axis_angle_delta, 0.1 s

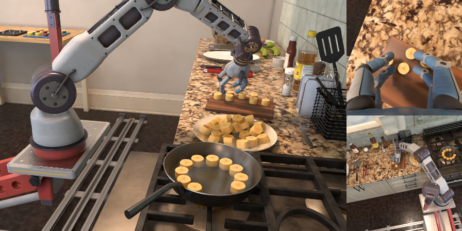R 836 423 979, -17 47 -87, 94 34 -1, 40, tips 18 -28 147, 18 28 147, -18 28 146, -18 -28 147. Base. Camera 742 -868 1398, -10 91 -40, 99 12 3

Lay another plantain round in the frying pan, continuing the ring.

position: -0.1 0.0 -1.7; gripper: 3.1; thumb: 0.0 0.5 0.0; index: 0.0 -0.5 0.0; middle: 0.0 -0.5 0.0; ring: 0.0 0.5 0.0
base: 0.0 0.0 0.0
